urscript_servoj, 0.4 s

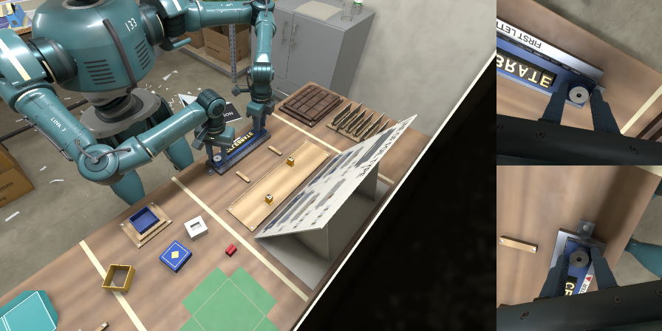R joints 64 -1 -77 87 -117 101 142, 387 87 895, 0 -1 -100, -86 -51 1, 33. L joints 83 67 -98 117 -99 78 -115, 388 290 895, 0 0 -100, -23 97 0, 33. Torso joints 412. Base. Camera 855 -267 1534, -44 47 -76, 73 69 0
servoj([1.1211, -0.0216, -1.3465, 1.5121, -2.0399, 1.7626, 2.4776]) # right
rq_move(178) # right
servoj([1.4480, 1.1661, -1.7128, 2.0412, -1.7329, 1.3654, -2.0104]) # left
rq_move(178) # left
set_torso([0.412])
set_base([0.000, 0.000, 0.0000])

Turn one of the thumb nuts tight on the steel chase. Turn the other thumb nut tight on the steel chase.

servoj([1.1991, -0.0029, -1.4352, 1.5154, -1.9509, 1.6827, 1.7288]) # right
servoj([1.4209, 1.1677, -1.6839, 2.0408, -1.7409, 1.3741, -1.2294]) # left
set_torso([0.413])
set_base([0.000, 0.000, 0.0001])
